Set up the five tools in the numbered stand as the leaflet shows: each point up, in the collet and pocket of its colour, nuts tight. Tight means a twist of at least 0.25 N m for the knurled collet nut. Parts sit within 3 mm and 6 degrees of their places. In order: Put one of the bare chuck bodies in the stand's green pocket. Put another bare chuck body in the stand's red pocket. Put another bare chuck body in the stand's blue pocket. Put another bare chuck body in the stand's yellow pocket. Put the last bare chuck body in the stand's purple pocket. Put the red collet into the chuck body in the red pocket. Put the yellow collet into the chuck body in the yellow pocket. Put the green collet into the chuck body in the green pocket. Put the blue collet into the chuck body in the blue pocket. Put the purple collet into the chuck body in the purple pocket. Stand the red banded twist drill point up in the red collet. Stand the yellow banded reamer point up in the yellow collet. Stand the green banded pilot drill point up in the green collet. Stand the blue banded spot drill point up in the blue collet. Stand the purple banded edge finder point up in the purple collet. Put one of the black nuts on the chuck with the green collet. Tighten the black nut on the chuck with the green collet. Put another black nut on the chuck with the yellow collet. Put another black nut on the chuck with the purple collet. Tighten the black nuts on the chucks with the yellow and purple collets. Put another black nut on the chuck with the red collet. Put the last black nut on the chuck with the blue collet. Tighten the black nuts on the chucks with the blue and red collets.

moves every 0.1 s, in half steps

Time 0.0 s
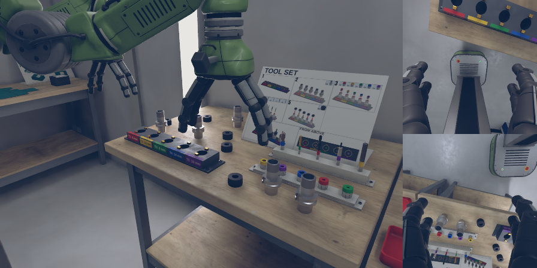C522 R509544364500600500411500545126t518426647i518574647m482574647r482426647e437506372 L428547463500600500590500455126t518574647i518426647m482426647r482574647e364506426

R498498499 L498500499
R509500513t500506500i500494500m500494500r500506500
R524504534501500498500t500512500i500489500m500489500r500511500
R542510557t500511500i500489500m500489500r500511500
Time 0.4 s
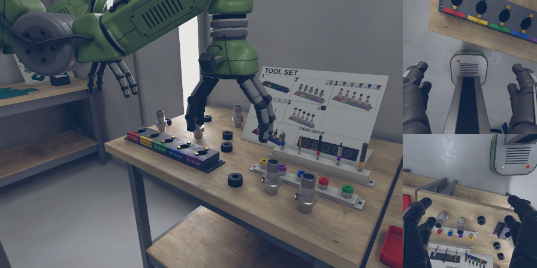C522 R513545368500600500411500545114t518435647i518565647m482565647r482435647e439507372 L428547463500600500590500455126t518574647i518426647m482426647r482574647e364506426

R556514576503500499500t500509499i500490499m500490499r500510499
R564514586504500498500t500506500i500489500m500489500r500511500
R566514589t500505500i500489500m500489500r500511500e565510517
R561514591504500498500t500505500i500488500m500488500r500512500e560498521
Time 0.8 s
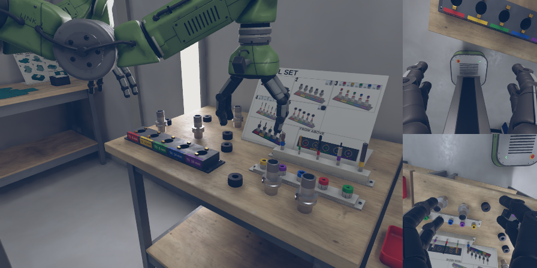C522 R527549386500600501410499545093t518443647i518552647m482552647r482448647e452509374 L428547463500600500590500455126t518574647i518426647m482426647r482574647e364506426

R555514592505500496500t500507500i500489500m500489500r500511500e556498524
R548514597t500508500i500489500m500489500r500511500 L496498500
R537516602505500496500t500508500i500488500m500488500r500512500
R522516604505500496500t500509500i500488500m500488500r500512500
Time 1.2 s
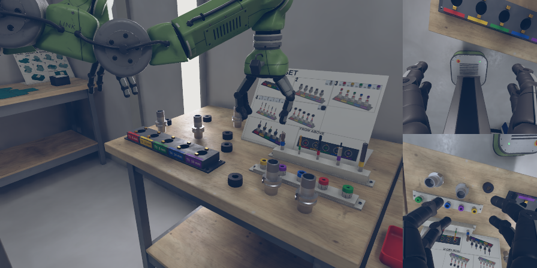C522 R536552407501600503410499544070t518453647i518539647m482539647r482461647e464510381 L428547463500600500590500455126t518574647i518426647m482426647r482574647e364506426

R508518607505500496500t500509500i500488500m500488500r500512500
R491518608505500496500t500509500i500495500m500495500r500505500
R478518607505500496500t500511500i500495500m500495500r500505500
R464518602t500512500i500496500m500496500r500504500
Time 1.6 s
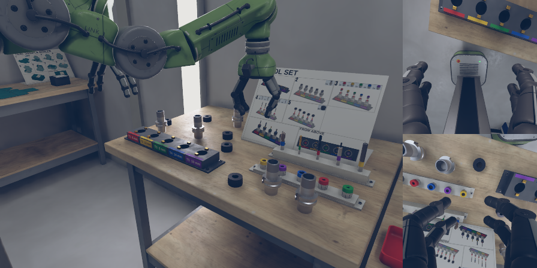C522 R535557430502600505410500544049t518465647i518530647m482530647r482470647e468513389 L428547463500600500590500455126t518574647i518426647m482426647r482574647e364506426

R455518601504500498500t500504499i500491498m500491498r500509498
R449518600506500499500t500514496i500475492m500475492r500525492
R448518597506500499500t500501500i500499500m500499500r500501500
R446518596504500498500t500510498i500492498m500492498r500508498
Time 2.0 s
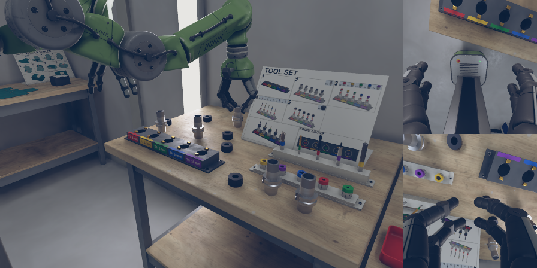C522 R525561451503600506410500544027t518475645i518517644m482517644r482483644e466515397 L428547463500600500590500455126t518574647i518426647m482426647r482574647e364506426

R446518596504500498500t500497502i500513504m500513504r500487504
R448518597506500499500r500491502
R448518597506500499500
R447518599504500498500
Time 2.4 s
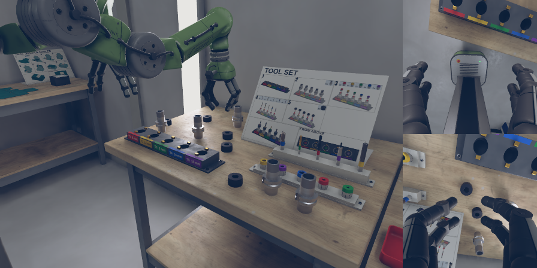C522 R514565472504600508410500545037t518473647i518526647m482526647r482474646e464516406 L428547463500600500590500455126t518574647i518426647m482426647r482574647e364506426

R446518596504500498500t500499500
R446518596506500499500
R448518597506500499500
R448520597506500499500
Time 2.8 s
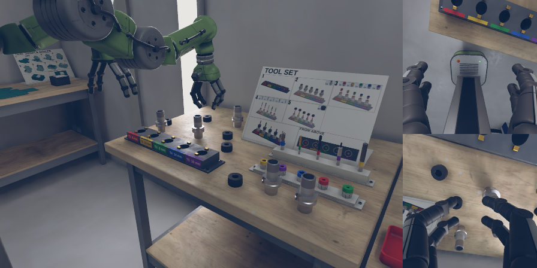C522 R503569493505599510410500545039t518473647i518527647m482527647r482473647e463513418 L428547463500600500590500455126t518574647i518426647m482426647r482574647e364506426

R449524596506500499500
R458530578
R471536550504500498500
R482530524
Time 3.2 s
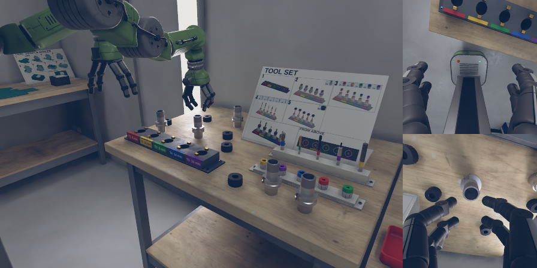C522 R496577508506599511410501545039t518473647i518527647m482527647r482473647e462508430 L428547463500600500590500455126t518574647i518426647m482426647r482574647e364506425

hold
hold
R500498496503500499500
hold
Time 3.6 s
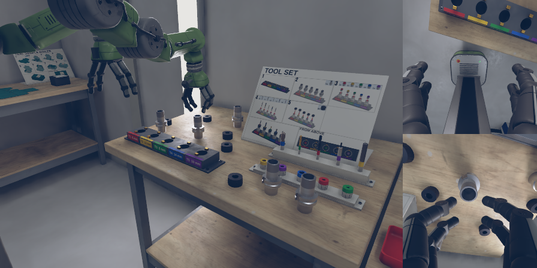C522 R495577508506599512410500545039t518473647i518527647m482527647r482473647e461508430 L428547463500600500590500455126t518574647i518426647m482426647r482574647e364506425

R498502499500498500500
R499518497500492500500
R498532496500484500500
R499536494500482500500
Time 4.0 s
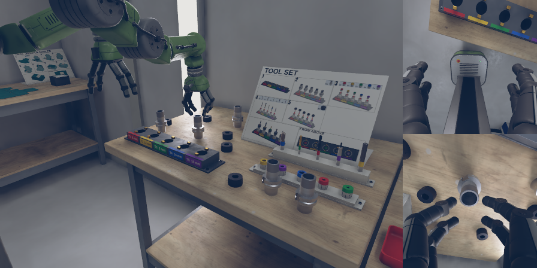C522 R495582508505599512407500538039t518473647i518527647m482527647r482473647e462508430 L428547463500600500590500455126t518574647i518426647m482426647r482574647e364506425

R498530496502484501500t500503500i500496500m500496500r500503500
R498518496t500509500i500490500m500490500r500509500
R499506497501496498500t500512500i500488500m500488500r500512500
Rt500504499i500493498m500493498r500506498
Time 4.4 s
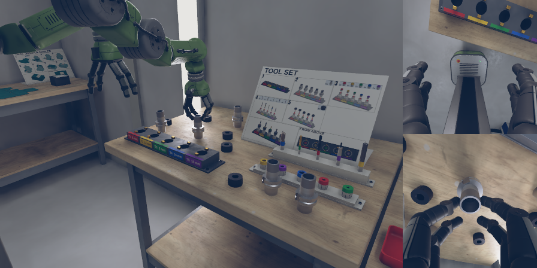C522 R495586508504599513405500532027t518480647i518523648m482518647r482482647e462508430 L428547463500600500590500455126t518574647i518426647m482426647r482574647e364506425

Rt500510495i500480491m500484492r500516493
Rt500520490i500467483m500474485r500526486
Rt500525487i500464480m500472483r500528484
Rt500527487i500462480m500479488r500521488
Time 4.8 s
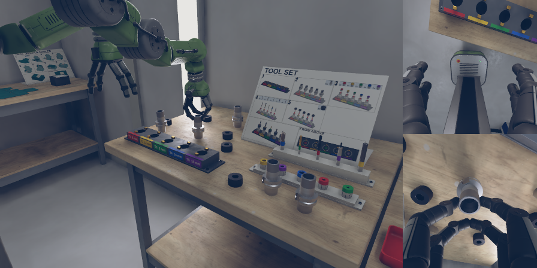C522 R495586508504599513405500532025t518480645i518520646m482505639r482494640e462509430 L428547463500600500590500455126t518574647i518426647m482426647r482574647e364506425

R499498497m500480489r500520489
Rt500526488m500480490
hold
R499496497
R499492497
R499486497
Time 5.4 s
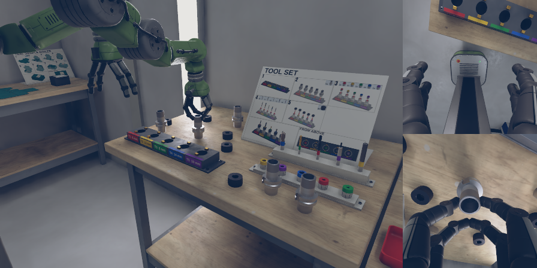C522 R495586508504599513405500532025t518480645i518520646m482504641r482494641e462509430 L428547463500600500590500455126t518574647i518426647m482426647r482574647e364506425

R498478499
R496470500
R483458494
R465446488
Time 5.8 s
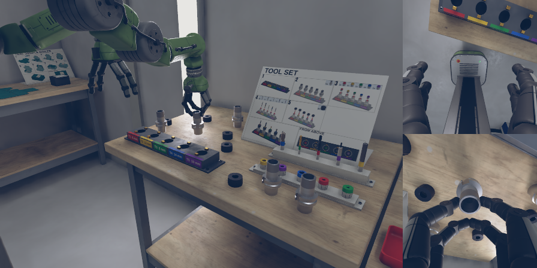C522 R494580507505599514405500532025t518480645i518520646m482504641r482494641e461510428 L428547463500600500590500455126t518574647i518426647m482426647r482574647e364506425

R448448481
R438456478
R446468480
R461478487
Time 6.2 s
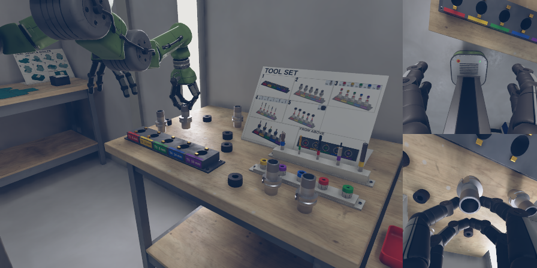C522 R483573503505599514405500532025t518480645i518520646m482504641r482494641e454514422 L428547463500600500590500455126t518574647i518426647m482426647r482574647e364506425

R480488494
R492492497
hold
hold
